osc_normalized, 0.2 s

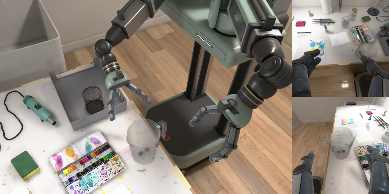R 516 223 168, -3 83 -56, 100 3 0, 126, tips 0 -75 146, 12 74 147, -12 74 147. L 432 522 310, 64 -7 -77, -11 -99 0, 101, tips 0 60 146, 12 -59 147, -12 -58 147. Camera 758 783 902, -32 -59 -74, -88 48 0

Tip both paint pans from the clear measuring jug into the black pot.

[-0.010, 0.109, -0.158, -0.001, 0.000, -0.013, -1.00, 0.000, 0.000, 0.000, 0.000, 0.000, 0.000, 0.000, 0.000, 0.000, 0.000, 0.000, 0.000, 0.000, 0.000, 0.000, -0.62, 0.000, 0.000, 0.000, 0.000, 0.000, 0.000, 0.000, 0.000, 0.000]
